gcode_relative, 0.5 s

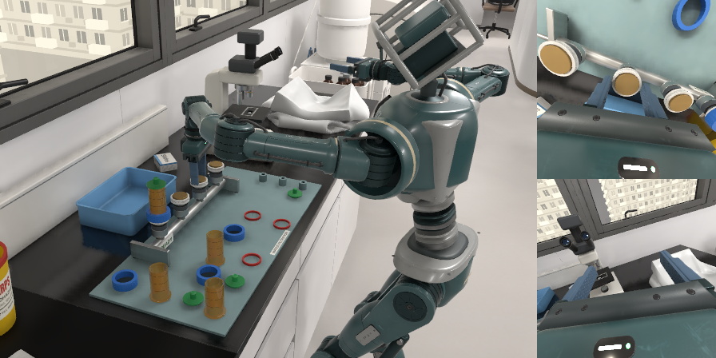R 492 -427 1195, 100 1 -1, 1 -100 1, 110. L 573 234 980, 0 -1 -100, -39 92 -1, 52. Base. Camera -373 1225 1662, 51 -73 -45, -81 -59 3

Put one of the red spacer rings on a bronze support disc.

T2 G91 G1 X-35.7 Y-15.1 Z14.2 A0.0 B0.0 C0.0 S67.1
